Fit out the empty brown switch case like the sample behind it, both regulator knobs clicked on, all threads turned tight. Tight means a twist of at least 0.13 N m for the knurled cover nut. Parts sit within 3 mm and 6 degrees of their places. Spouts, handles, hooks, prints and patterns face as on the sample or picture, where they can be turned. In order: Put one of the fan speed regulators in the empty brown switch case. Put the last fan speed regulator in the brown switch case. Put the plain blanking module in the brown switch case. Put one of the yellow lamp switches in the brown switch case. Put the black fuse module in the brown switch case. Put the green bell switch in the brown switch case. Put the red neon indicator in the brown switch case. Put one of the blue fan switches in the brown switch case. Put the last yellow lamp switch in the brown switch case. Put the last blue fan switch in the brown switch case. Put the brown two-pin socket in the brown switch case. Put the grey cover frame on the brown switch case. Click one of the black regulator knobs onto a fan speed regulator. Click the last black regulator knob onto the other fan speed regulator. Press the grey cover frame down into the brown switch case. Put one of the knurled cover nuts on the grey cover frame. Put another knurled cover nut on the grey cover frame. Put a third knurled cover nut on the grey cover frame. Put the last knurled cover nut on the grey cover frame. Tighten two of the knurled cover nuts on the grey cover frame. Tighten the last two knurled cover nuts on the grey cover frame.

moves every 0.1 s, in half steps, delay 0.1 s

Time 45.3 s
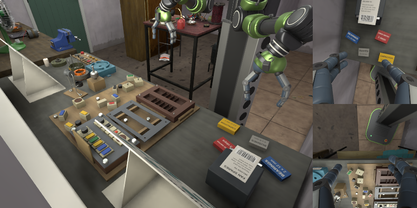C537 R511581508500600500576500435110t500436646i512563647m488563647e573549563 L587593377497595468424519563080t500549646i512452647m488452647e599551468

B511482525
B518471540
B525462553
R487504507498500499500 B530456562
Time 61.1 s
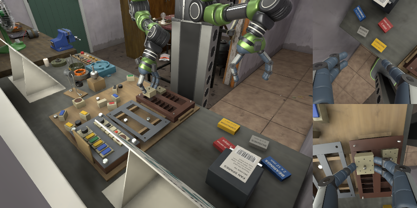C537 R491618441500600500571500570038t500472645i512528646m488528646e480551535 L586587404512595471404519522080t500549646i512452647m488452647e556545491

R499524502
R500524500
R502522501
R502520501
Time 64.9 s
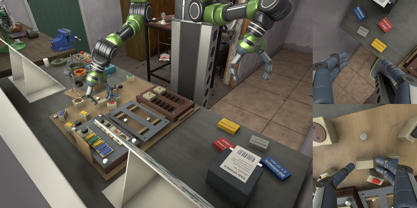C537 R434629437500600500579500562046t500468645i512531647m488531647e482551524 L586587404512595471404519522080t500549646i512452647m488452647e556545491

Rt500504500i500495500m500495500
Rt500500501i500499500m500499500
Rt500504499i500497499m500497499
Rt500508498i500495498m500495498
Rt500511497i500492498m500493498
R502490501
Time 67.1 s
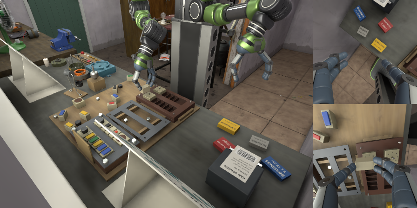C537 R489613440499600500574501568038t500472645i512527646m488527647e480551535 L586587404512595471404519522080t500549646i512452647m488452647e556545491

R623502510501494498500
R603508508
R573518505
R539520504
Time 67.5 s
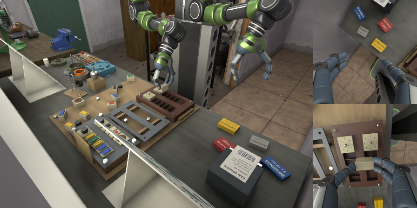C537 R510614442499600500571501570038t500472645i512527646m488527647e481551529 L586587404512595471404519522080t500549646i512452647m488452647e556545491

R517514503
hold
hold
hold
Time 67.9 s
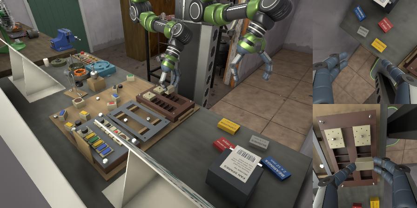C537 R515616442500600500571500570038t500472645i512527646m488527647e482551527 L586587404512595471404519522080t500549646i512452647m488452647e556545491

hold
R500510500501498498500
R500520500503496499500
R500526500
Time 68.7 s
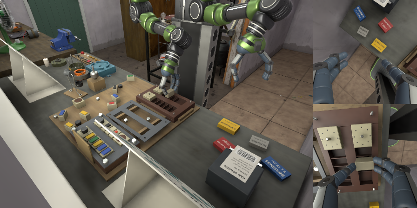C537 R515622442500600501570499571038t500472645i512527646m488527647e482551526 L586587404512595471404519522080t500549646i512452647m488452647e556545491

R500520500
R500512500
hold
hold
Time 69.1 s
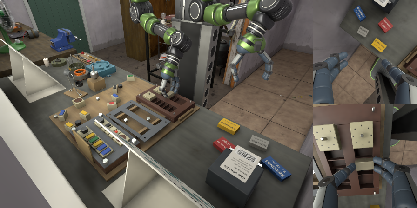C537 R515625442500600501570499572038t500472645i512527646m488527647e483551525 L586587404512595471404519522080t500549646i512452647m488452647e556545491

hold
R499502502t500505499i500496499m500496499
Rt500501500i500499500m500499500
Rt500498500i500502500m500502500
R501496503t500497500i500503500m500503500
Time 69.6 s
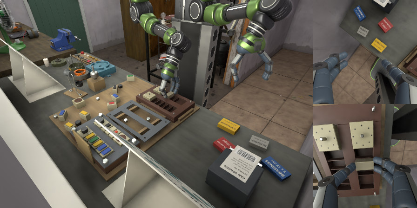C537 R515625442500600501570499572040t500471645i512528647m488528647e483551525 L586587404512595471404519522080t500549646i512452647m488452647e556545491

R501478503t500496500i500504500m500504500
R494460499t500500501i500495500m500495500
R465448485500498500500t500500501i500495500m500495500
R432450471t500500501
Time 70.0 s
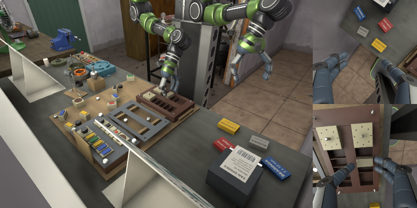C537 R514621441501600501570499572044t500468646i512528647m488528647e482551526 L586587404512595471404519522080t500549646i512452647m488452647e556545491

R401464456500496500500t500503499
R386482450500496500500t500508498i500496499m500496499
R378494447499494502500t500506500i500498500m500498500
R376498446499494502500t500504500
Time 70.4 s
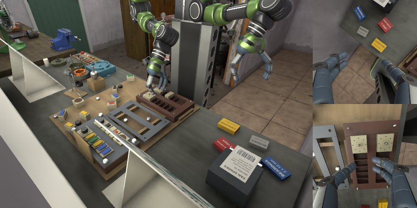C537 R498616434501600502568498573034t500473645i512524646m488524646e482551527 L586587404512595471404519522080t500549646i512452647m488452647e556545491

R376500446499494502500t500502500i500497500m500497500
R377500445497494501500t500501500i500500501m500501500
R377500445497494501500i500501500m500501500
R376500446m500501500
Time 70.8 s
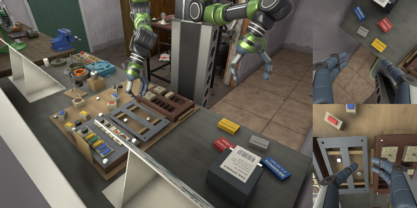C537 R477616424501600502565498576030t500475645i512522647m488523647e483551523 L586587404512595471404519522080t500549646i512452647m488452647e556545491

R377498445498494503500i500501500
R377498445498494503500
R377498445499494502500
R376498446499496502500
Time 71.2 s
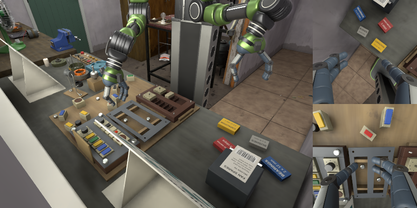C537 R455616415501600501563499578032t500475645i512524647m488523647e481551514 L586587404512595471404519522080t500549646i512452647m488452647e556545491

R376498446497494501500
R378496447
R378496447497494501500
R378498447499494502500
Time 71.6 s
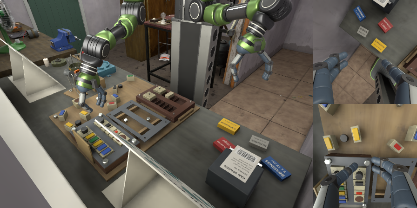C537 R434616405501600501560499580032t500475645i512524647m488523647e475548501 L586587404512595471404519522080t500549646i512452647m488452647e556545491

R383506448
R393514454499496502500
R425526467
R459534484
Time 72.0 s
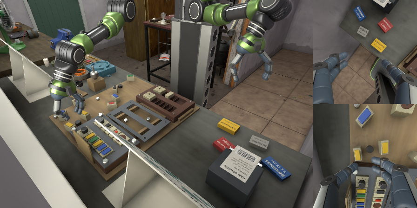C537 R414618396501600501558499581032t500475645i512524647m488523647e464541486 L586587404512595471404519522080t500549646i512452647m488452647e556545491

R486528497
hold
hold
hold
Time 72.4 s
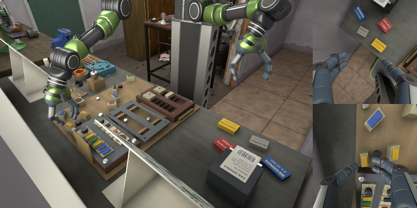C537 R410622395500600500558500582032t500475645i512524647m488523647e459537481 L586587404512595471404519522080t500549646i512452647m488452647e556544491

hold
hold
R500514500500498500500
R500528500
R500536500
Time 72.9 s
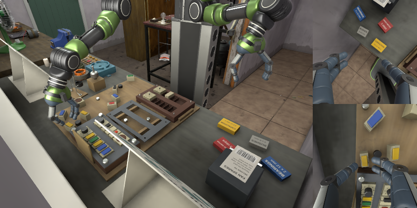C537 R410623395500600500558500582032t500475645i512524647m488523647e459537480 L586587404512595471404519522080t500549646i512452647m488452647e556545491

R501534503t500504500i500495500m500496500
R501524503t500505500m500495500
R503514504i500494500m500495500
R502504501t500505500i500494500m500495500
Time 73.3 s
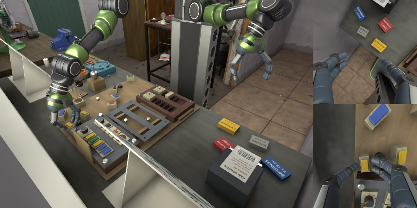C537 R410629395500600500557500582026t500478645i512521647m488521647e457534477 L586587404512595471404519522080t500549646i512452647m488452647e556545491

Rt500505500i500495500m500495500
Rt500501500i500499500m500499500
Rt500504498i500496498m500497498
Rt500508496i500493497m500494497
Rt500510496i500491497m500492497
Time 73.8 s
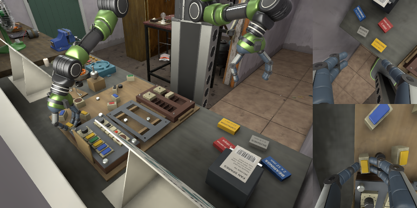C537 R410629394500600500557500582020t500481646i512517647m488518647e457534476 L586587404512595471404519522080t500549646i512452647m488452647e556545491

R499486502i500492497
R501466503
R507438504500508500500
R517412507500522500500
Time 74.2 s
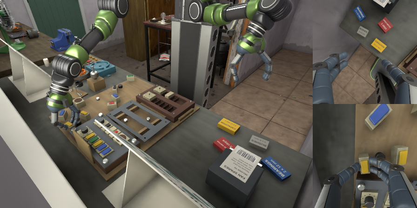C537 R410628394500600500557500582018t500482645i512517646m488517646e457535478 L586587404512595471404519522080t500549646i512452647m488452647e556545491

R533412511500544500500
R549438519500570500500
R563470522500588500500
R568490522500598500500
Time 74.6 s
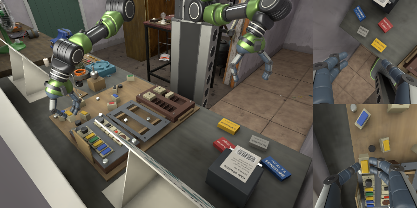C537 R415614396501600500574500568018t500482645i512517646m488517646e464540484 L586587404512595471404519522080t500549646i512452647m488452647e556545491

R569496520499602502500
R568498522502604501500
R570498523502604501500
R570498523500602500500
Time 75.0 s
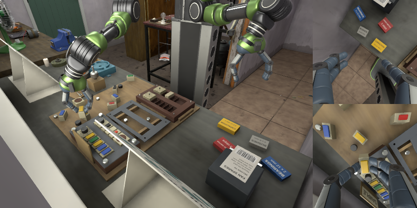C537 R427613400500600499599500515018t500482645i512517646m488517646e470541483 L586587404512595471404519522080t500549646i512452647m488452647e556545491

R570498523500602500500
R570500523501602498500
R571500524501602498500
R572500522501602498500
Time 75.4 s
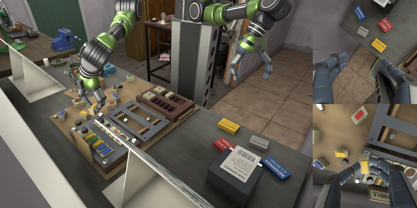C537 R438613403500600499589500455018t500482645i512517646m488517646e473539479 L586587404512595471404519522080t500549646i512452647m488452647e556545491

R570498523493596496500
R568494522476588493500
R564490513463584493500
R559490494459586491500
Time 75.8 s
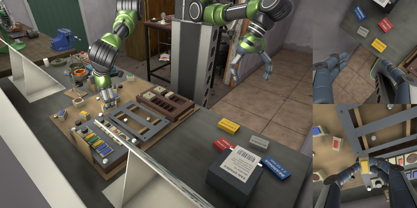C537 R450613406499600494550495414018t500482645i512517646m488517646e475539478 L586587404512595471404519522080t500549646i512452647m488452647e556545491

R555490483466592488500
R553494484476596482500
R556498499487598479500
R557500516496598475500
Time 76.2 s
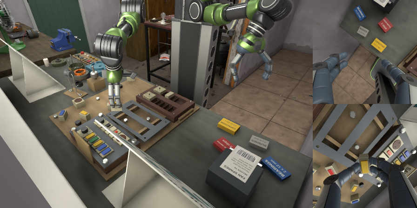C537 R460612404496596474499474403018t500482645i512517646m488517646e477543486 L586587404512595471404519522080t500549646i512452647m488452647e556545491

R563502540508596474500
R567502561516596475500
R569504564527592476500
R571506554537588479500
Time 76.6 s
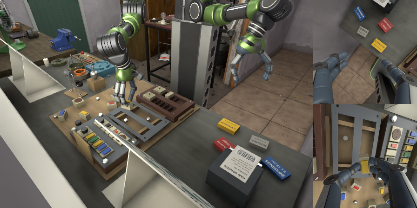C537 R471612409495597478443479420018t500482645i512517646m488517646e478545492 L586587404512595471404519522080t500549646i512452647m488452647e556545491

R571508538535588483500
R570504526523592488500
R571502524510598494500
R570498526502600497500
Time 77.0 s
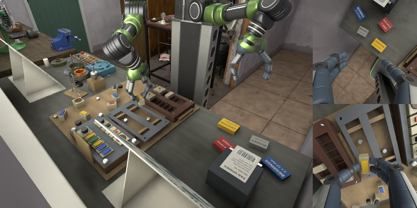C537 R483613417499600499409498459018t500482645i512517646m488517646e479547495 L586587404512595471404519522080t500549646i512452647m488452647e556545491

R571498529499602497500
R569498528498602499500
R569500525498602499500
R567500524498600499500
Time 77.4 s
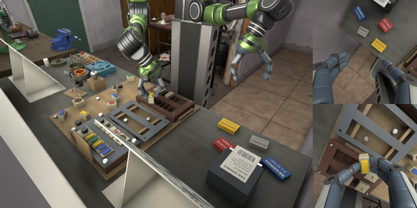C537 R495613421499600500402499519018t500482645i512517646m488517646e482550510 L586587404512595471404519522080t500549646i512452647m488452647e556545491

R558506519498586499500
R544516516498562499500
R526520510498536499500
hold
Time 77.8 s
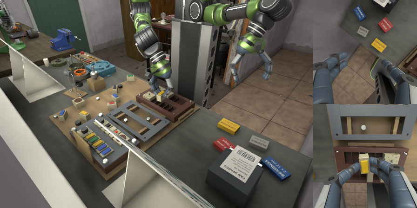C537 R505614424499600500424499565018t500482645i512517646m488517646e483551521 L586587404512595471404519522080t500549646i512452647m488452647e556545491

R503508504498506499500
hold
hold
hold
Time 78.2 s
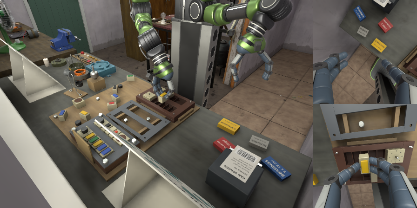C537 R507617424500600500429500571018t500482645i512517646m488517646e483551522 L586587404512595471404519522080t500549646i512452647m488452647e556545491

R500508500502502501500
R500518500503504502500
R498524499
R499526502503502502500
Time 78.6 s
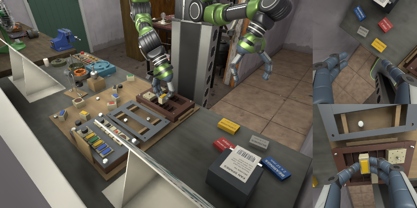C537 R507618424499600501430499572018t500482645i512517646m488517646e483551522 L586587404512595471404519522080t500549646i512452647m488452647e556545491

R499524502
R499522502
R500520500
R500518500
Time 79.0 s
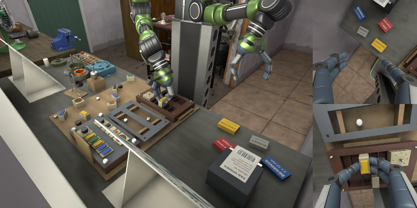C537 R507623424499600502431498572018t500482645i512517646m488517646e484551520 L586587404512595471404519522080t500549646i512452647m488452647e556545491

R502512501
hold
hold
hold
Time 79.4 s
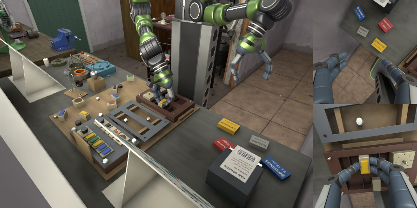C537 R507625424499600502431498572018t500482645i512517646m488517646e484551519 L586587404512595471404519522080t500549646i512452647m488452647e556545491

hold
hold
hold
R500498504
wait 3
R500500500t500507498i500494498m500494499
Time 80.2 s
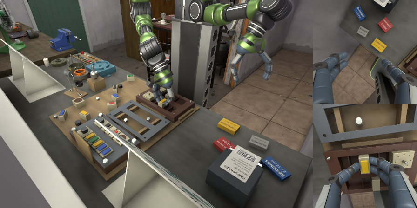C537 R507625424499600502431498572018t500482645i512517646m488517646e484551520 L586587404512595471404519522080t500549646i512452647m488452647e556545491

R500502500t500502499i500498499m500498499
Rt500499500i500501500m500501500
R499496502t500498500i500502500m500502500
R501480503t500497500i500503500m500503500
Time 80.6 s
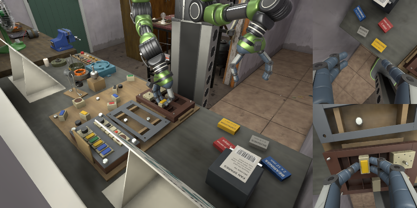C537 R507625424499600502431498572021t500481645i512518647m488518646e484551520 L586587404512595471404519522080t500549646i512452647m488452647e556545491

R494462506t500500499i500500499m500500499
R472450521500508500500t500495500i500506500m500505500
R443448539500518500500t500487500i500514500m500513500
R418464560498526499500t500487501
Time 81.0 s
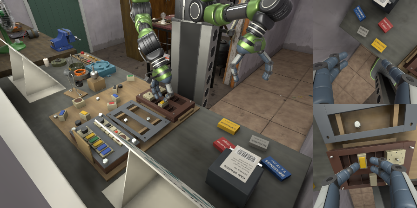C537 R504619426499600502432498573027t500477644i512521646m488521646e483551522 L586587404512595471404519522080t500549646i512452647m488452647e556545491

R402480569498532499500m500510500
R396494575499534502500
R394498574499534502500
R394500574499534502500t500499500
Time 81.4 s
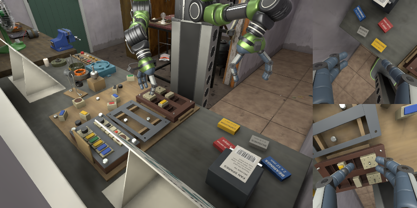C537 R487615437500600501447499585050t500466645i512533646m488533646e483551535 L586587404512595471404519522080t500549646i512452647m488452647e556545491

R394500574499534502500
R394500574500534500500
R394500574500534500500
R393500573499534502500
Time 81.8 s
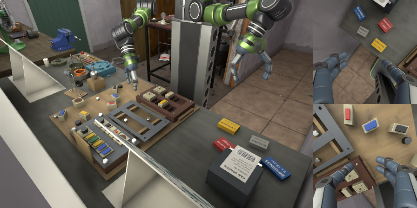C537 R469615450501600501465500594051t500466645i512533646m488533646e490549546 L586587404512595471404519522080t500549646i512452647m488452647e556545491

R395502572499534502500
R399512569501532503500
R410522562501528503500
R437534543501520503500
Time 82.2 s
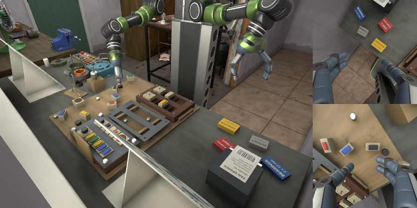C537 R451616462501600500485500599051t500466645i512533646m488533646e499547548 L586587404512595471404519522080t500549646i512452647m488452647e556545491

R466538524
R486528508
R496514503
hold
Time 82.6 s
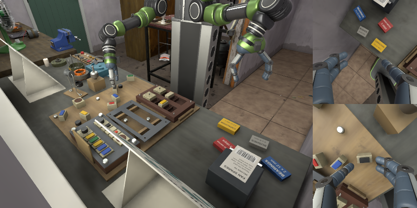C537 R445622466500600500491500600051t500466645i512533646m488533646e502547545 L586587404512595471404519522080t500549646i512452647m488452647e556545491

R500500500500500500500
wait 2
R500514500
R498528499
R497536501
